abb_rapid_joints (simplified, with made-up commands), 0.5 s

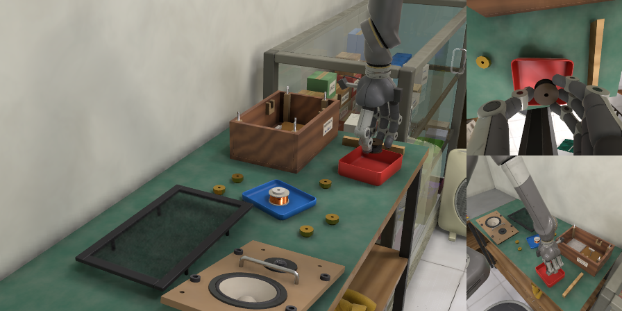R joints 1 40 -35 131 46 27 28, 377 -231 88, -2 -5 -100, -44 -90 5, 43, tips 0 -31 176, 30 23 177, 0 35 179, -30 23 177. Torso joints 843. Base. Camera 378 1218 683, 22 -88 -41, -97 -24 -1
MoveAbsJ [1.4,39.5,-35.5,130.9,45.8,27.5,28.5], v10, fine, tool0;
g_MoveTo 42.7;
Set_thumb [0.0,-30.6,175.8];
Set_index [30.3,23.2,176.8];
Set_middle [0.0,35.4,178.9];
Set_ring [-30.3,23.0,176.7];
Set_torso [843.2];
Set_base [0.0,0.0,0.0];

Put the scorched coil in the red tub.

MoveAbsJ [8.7,45.7,-26.5,128.8,56.7,20.6,20.4], v150, fine, tool0;
g_MoveTo 27.9;
Set_thumb [0.0,-22.0,173.4];
Set_index [30.3,23.9,176.9];
Set_middle [0.0,22.3,175.8];
Set_ring [-30.3,23.7,176.8];
